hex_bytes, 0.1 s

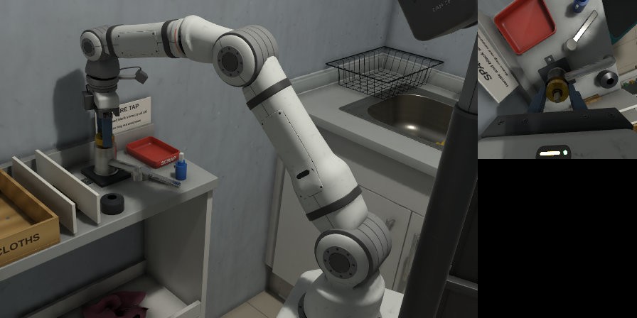R -266 619 1237, 0 100 0, 41 0 -91, 43. Camera 724, 4 47 88, 100 -7 0

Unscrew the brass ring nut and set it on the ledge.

8008008008017FF56BB2A
